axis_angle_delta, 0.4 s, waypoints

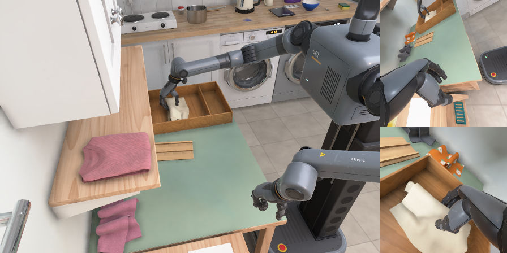R 627 -452 877, -21 2 -98, 97 10 -21, 36, tips 17 21 124, 26 73 125, 6 73 125, -15 74 121. L 393 296 962, -10 19 -98, -43 88 21, 43, tips 17 -17 124, 26 -77 125, 6 -76 125, -13 -40 67. Base. Camera 680 720 1699, -9 -76 -64, -99 16 -5

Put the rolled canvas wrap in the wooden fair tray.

right gripper: 4.2; thumb: 0.0 -0.4 0.0; index: 0.0 0.4 0.0; middle: 0.0 0.4 0.0; ring: 0.0 0.3 0.0
left position: 0.0 0.0 0.0; gripper: 4.3; thumb: 0.0 0.0 0.0; index: 0.0 0.0 0.0; middle: 0.0 0.0 0.0; ring: 0.0 0.0 0.0
base: 0.0 0.0 0.0
